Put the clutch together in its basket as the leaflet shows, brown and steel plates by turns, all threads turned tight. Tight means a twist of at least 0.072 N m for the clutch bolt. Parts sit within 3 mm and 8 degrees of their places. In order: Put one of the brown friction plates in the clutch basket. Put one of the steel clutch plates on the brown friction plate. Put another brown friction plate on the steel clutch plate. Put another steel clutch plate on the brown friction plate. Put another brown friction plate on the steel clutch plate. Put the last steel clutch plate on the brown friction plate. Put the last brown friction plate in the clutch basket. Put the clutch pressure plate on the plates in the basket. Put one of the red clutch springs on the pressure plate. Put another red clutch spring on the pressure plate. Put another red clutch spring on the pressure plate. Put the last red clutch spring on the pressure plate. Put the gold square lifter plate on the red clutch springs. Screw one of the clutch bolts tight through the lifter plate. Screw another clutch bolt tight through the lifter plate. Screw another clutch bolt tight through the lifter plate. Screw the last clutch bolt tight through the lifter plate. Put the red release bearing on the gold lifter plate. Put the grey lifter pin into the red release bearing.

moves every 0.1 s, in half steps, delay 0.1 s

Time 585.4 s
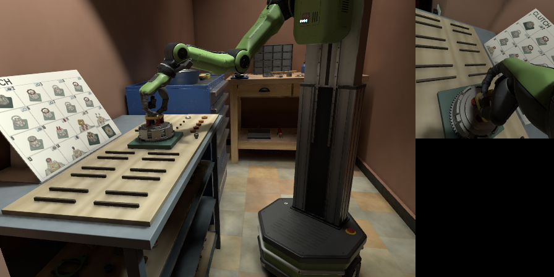C518 R453553463500600500417500444000t515534608i522554609m507544570r490542562e527515525

hold
hold
Rt501501499i500501500
Rt502500499i500503500
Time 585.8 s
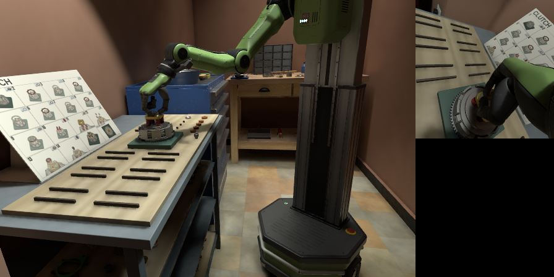C518 R453553463500600500417500444001t518533608i519554608m507544570r490542562e528515525

Rt501498499i499505500
Rt500499499i501504500
Rt495499500i504502500
Rt492501500i508499500
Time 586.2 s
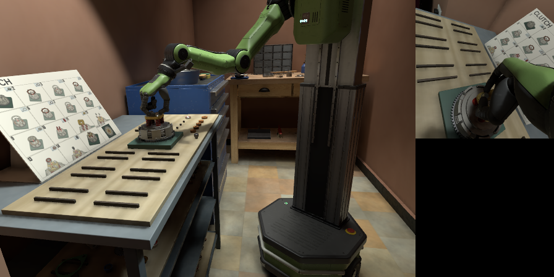C518 R453554462500600500417500444005t518532606i519559608m507544570r490542562e528515525

Rt490502500i507497500
Rt494503499i504496499
Rt500505499i499494498
Rt505508498i495491497
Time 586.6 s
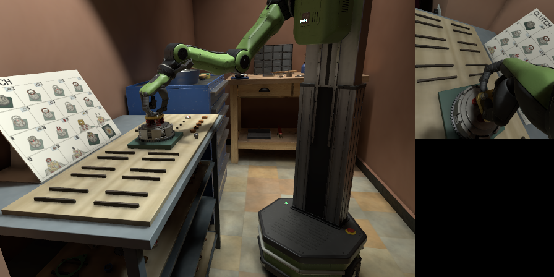C518 R453553463500600500417500444000t509535606i527555607m507544570r490542562e528515525

Rt507509497i495490496
Rt507506498i496493497
hold
Rt507507497
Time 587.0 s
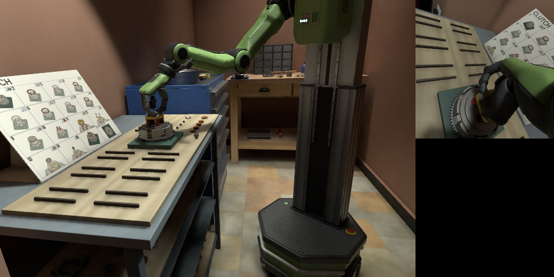C518 R453553463500600500417500444000t511536607i525553608m507544570r490542562e528515525

Rt506507496i497493495
Rt506508496
Rt506508495
Rt506509495i498493495
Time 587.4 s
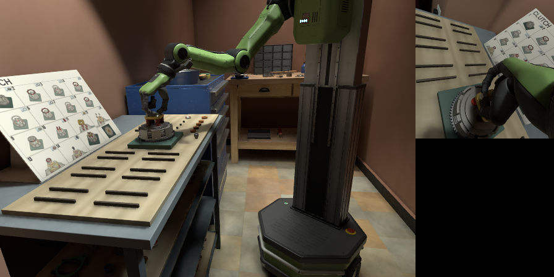C518 R453553463500600500417500444000t515535607i522554609m507544570r490542562e528515525

Rt506509495
hold
Rt502500499i499502499
Rt501498499i499505499
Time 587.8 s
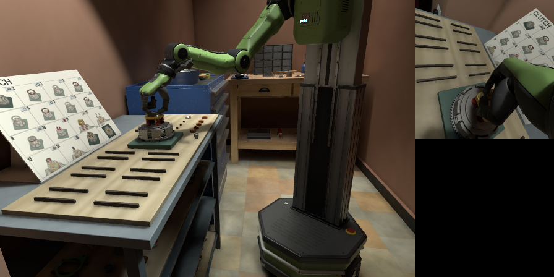C518 R453553463500600500417500444000t518534607i519554608m507544570r490542562e528515525

Ri499505500
Rt497499500i502502501
Rt493500500i506499500
R498500501t491501500i509497500
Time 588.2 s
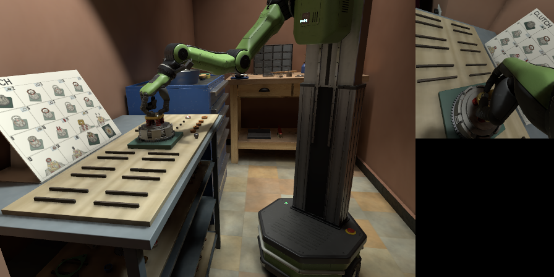C518 R453553462500600500417500444005t517532606i520559608m507544570r490542562e528515525

Rt492502500i506496500
Rt497504499i501495499
Rt503507498i496492497
Rt507510497i495491496
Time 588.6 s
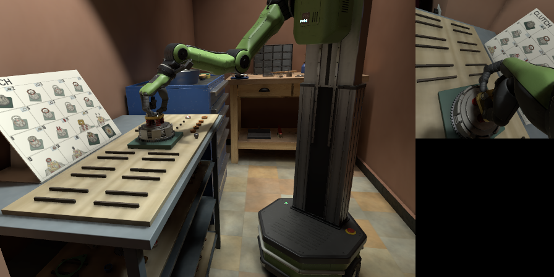C518 R453554463500600500417500444000t509535606i526554608m507544570r490542562e528515525

Rt508507499
Rt507507498i495493496
Rt507507497
Rt507508496
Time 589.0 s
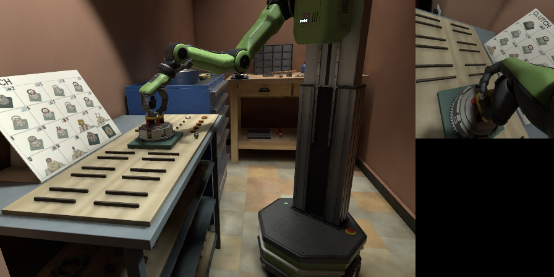C518 R453553463500600500417500444000t512535608i524554609m507544570r490542562e528515525

hold
Rt506509495
hold
Rt507510494
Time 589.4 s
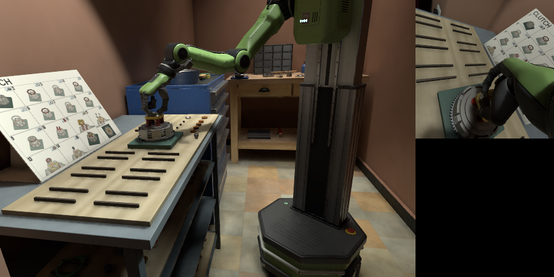C518 R453553463500600500417500444001t515534608i522555609m507544570r490542562e528515525

hold
Rt503501499i497500499
Rt503500499i497503499
Rt502499499i497504499
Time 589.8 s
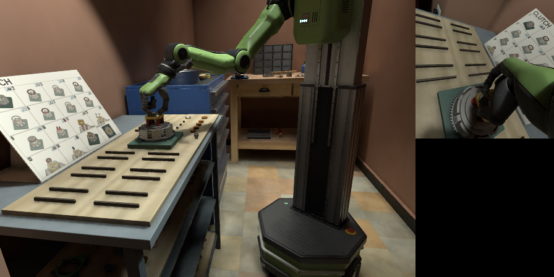C518 R453553463500600500417500444002t517533608i520555609m507544570r490542562e528515525

Rt499499499i500503499
Rt495499499i505501499
Rt491501500i508498500
Rt491502500i507497500
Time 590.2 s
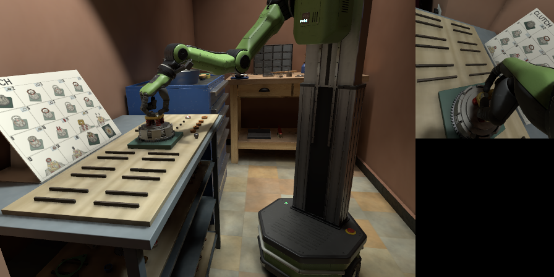C518 R453554463500600500417500444005t515532606i522559608m507544570r490542562e528515525

Rt495503500i503496500
Rt502506498i499494498
Rt506509498i495491497
Rt507509497i495491496
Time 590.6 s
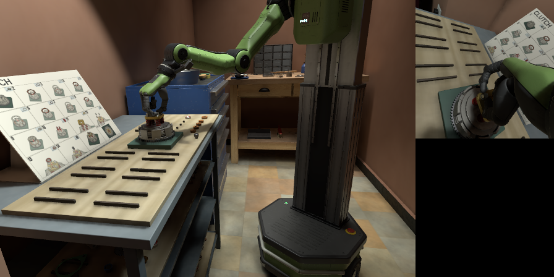C518 R453554463500600500417500444000t509535606i526553607m507544570r490542562e528515525

Rt507507497i495492496
hold
Rt508507496
Ri498493495
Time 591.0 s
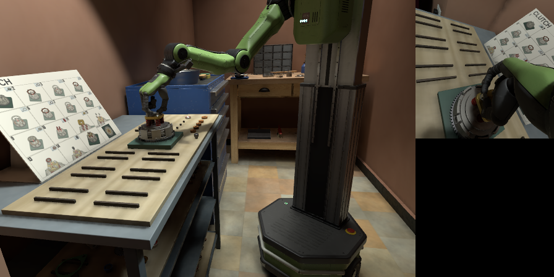C518 R453553463500600500417500444000t511534608i522554609m507544570r490542562e528515525

Rt507509495
Rt506510495
Rt505510495i499492495
Rt505510495
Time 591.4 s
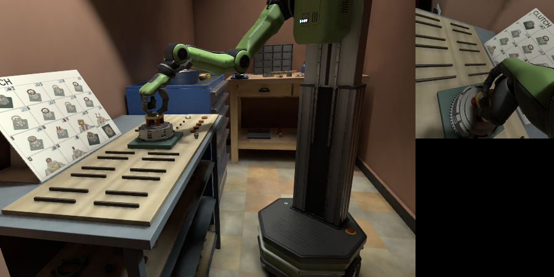C518 R453553463500600500417500444001t516533608i521554609m507544570r490542562e527515525

hold
Rt502500499i500502500
Rt502499498i500505499
Rt500499499i500505500
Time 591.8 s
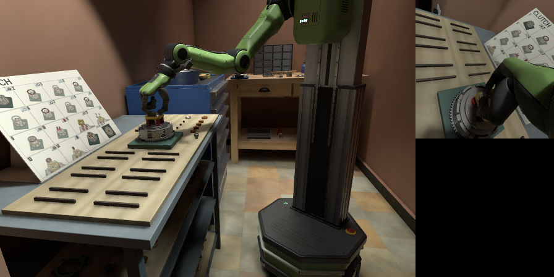C518 R453553463500600500417500444002t518533607i519555608m507544570r490542562e528515525

Rt496499499i503503500
Rt492500500i506499500
Rt491502500i508497500
Rt494503500i505496500
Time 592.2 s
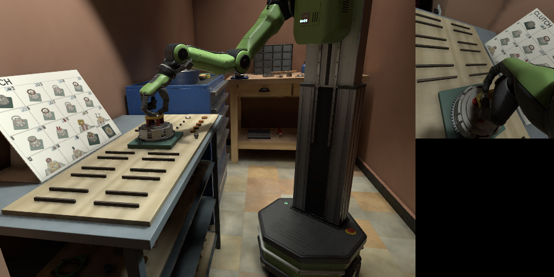C518 R453554463500600500417500444004t513532606i524558608m507544570r490542562e528515525

Rt499505499i500495499
Rt504508498i496492497
Rt507509497i495491496
Rt507507498
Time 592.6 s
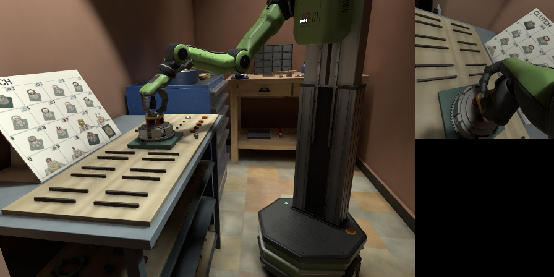C518 R453553463500600500417500444000t510536607i525553608m507544570r490542562e528515525

Rt507507497
Rt507507496
Rt507508496
Rt507508495i495493495
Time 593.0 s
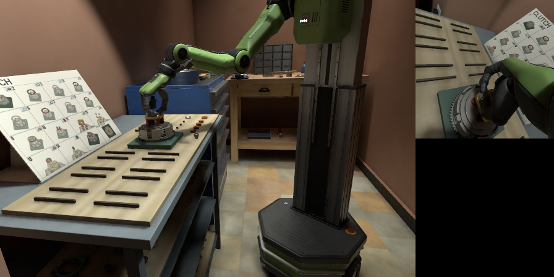C518 R453553463500600500417500444000t512535607i525553608m507544570r490542562e528515525

Rt507509495
Rt507509495
Ri501492496
hold
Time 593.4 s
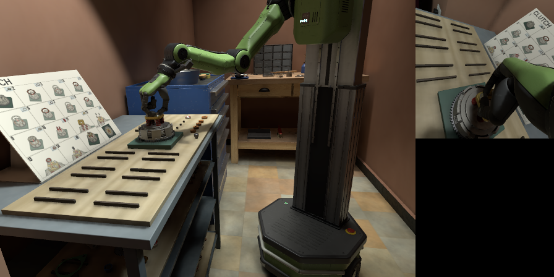C518 R453553463500600500417500444001t517533608i519554608m507544570r490542562e528515525

Rt502500499i500501500
Rt501499499i499504500
Rt501498499i499505500
Rt498499499i502503500
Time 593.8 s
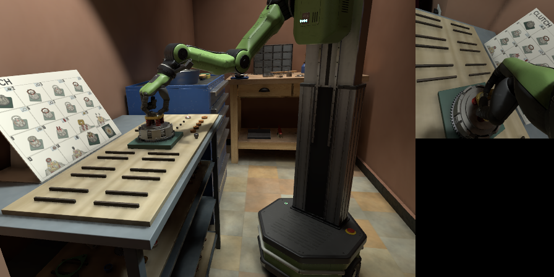C518 R453553463500600500417500444003t519533607i518557608m507544570r490542562e528515525

Rt494500500i506501500
Rt491502500i508498500
Rt491502500i506497500
Rt496504499i502495499
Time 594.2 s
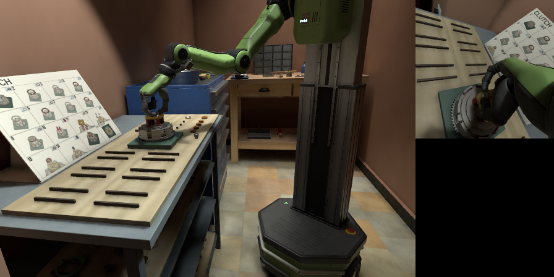C518 R453554463500600500417500444003t511533607i526558608m507544570r490542562e528515525

Rt502507498i497493497
Rt507509497i495491496
Rt508507499i496492497
Rt507506498i496493497
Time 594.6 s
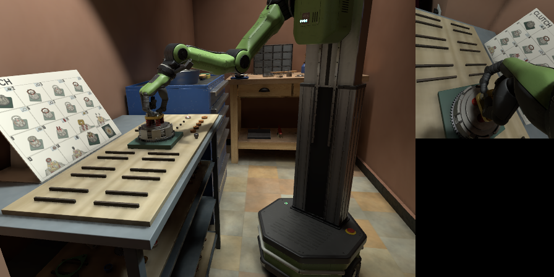C518 R453553463500600500417500444000t510537606i525553608m507544570r490542562e528515525

Rt507506497i496493496
hold
Rt507507496i497493495
Ri496493495
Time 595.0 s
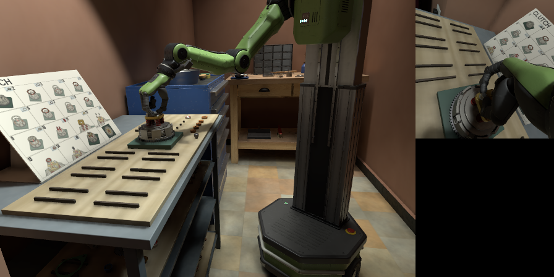C518 R453553463500600500417500444000t513535607i525553609m507544570r490542562e527515525

Rt507508495
Ri497493495
Rt506509495i497493495
Rt503500499i496501499
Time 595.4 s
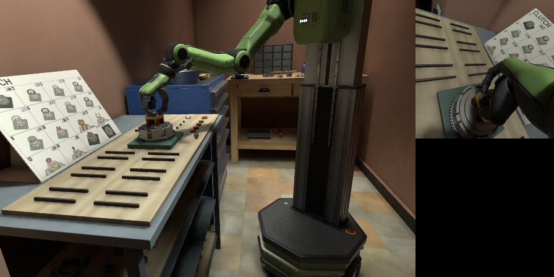C518 R453553463500600500417500444000t516534607i522554609m507544570r490542562e527515525

Rt503499499i498503499
Rt502498499i500505500
Rt499498499
Rt495500500i504502500
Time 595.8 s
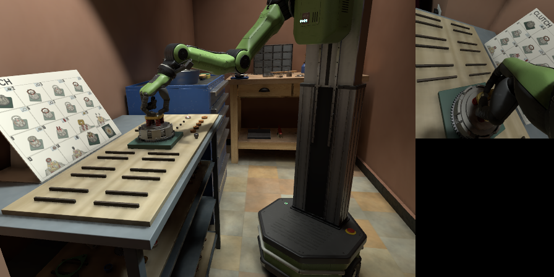C518 R453554463500600500417500444004t519532606i519558608m507544570r490542562e528515525

Rt491501500i507498500
Rt491502500i508497500
Rt494503500i504496500
Rt500505499i499494498
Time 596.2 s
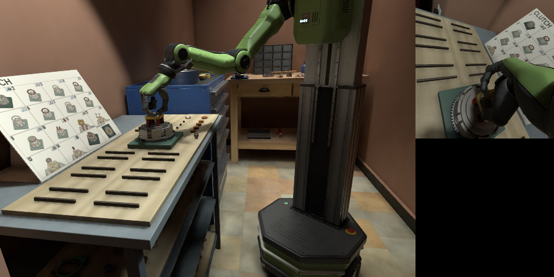C518 R453553463500600500417500444003t510533606i527557608m507544570r490542562e528515525

Rt505508498i495491497
Rt507509497i495491496
Rt507506498
hold
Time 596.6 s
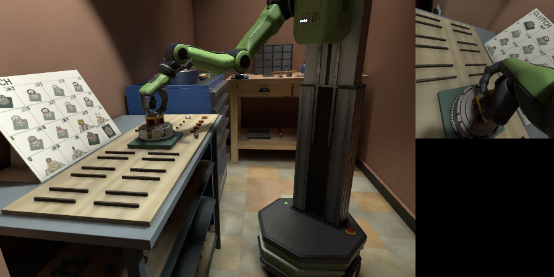C518 R453553463500600500417500444000t510536607i525552608m507544570r490542562e528515525

Rt507506497
Rt507507496i495493495
Rt507507496
Rt507508496i496493495
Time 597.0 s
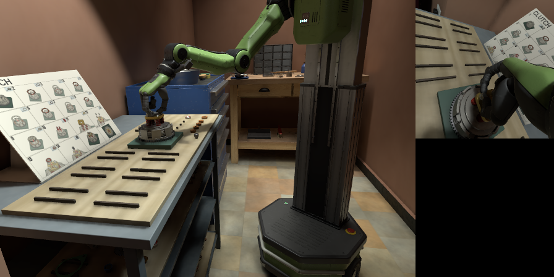C518 R453553463500600500417500444000t513535607i523554609m507544570r490542562e527515525

Rt507509495
Ri500493495
hold
Rt501500499i500502499
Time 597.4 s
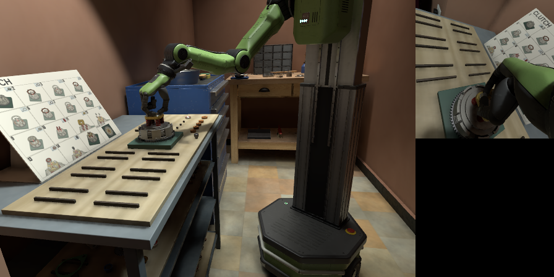C518 R453553463500600500417500444000t518534607i519554608m507544570r490542562e528515525

Rt501498499i499505500
Ri500505500
Rt498499500i503503500
Rt493500500i506499500
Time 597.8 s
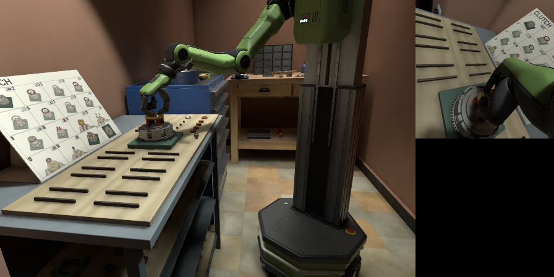C518 R453554463500600500417500444005t519532606i519559608m507544570r490542562e528515525

R498500501t490502500i508497500
Ri505496500
Rt497504499i501495499
Rt504507499i497492498
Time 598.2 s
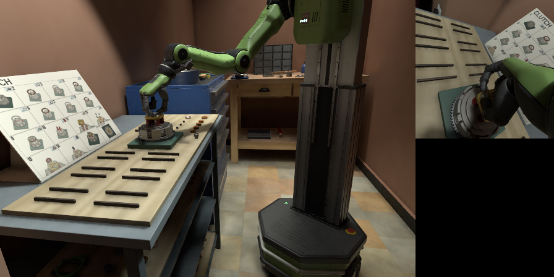C518 R453554463500600500417500444002t509534606i527556608m507544570r490542562e528515525

Rt506509497i495491496
Rt508507498
Ri496493496
hold
